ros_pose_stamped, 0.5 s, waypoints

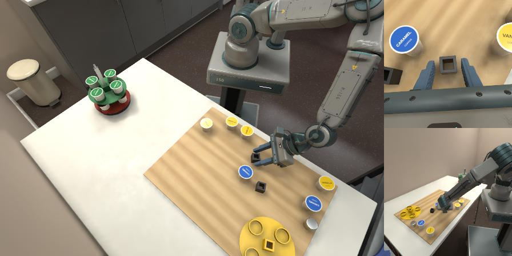R 490 138 36, 11 -63 -77, -99 -17 0, 45. Base. Camera 862 5 743, -52 -16 -84, -26 97 -3
pose: {position: {x: 0.4902, y: 0.1376, z: 0.0356}, orientation: {x: 0.717, y: -0.607, z: 0.262, w: 0.219}}
gripper: {position: 0.0449}
base: {forward: 0.0000, left: 0.0000, turn_left: 0.000}

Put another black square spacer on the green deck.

pose: {position: {x: 0.4899, y: 0.1379, z: 0.0325}, orientation: {x: 0.718, y: -0.607, z: 0.261, w: 0.218}}
gripper: {position: 0.0049}
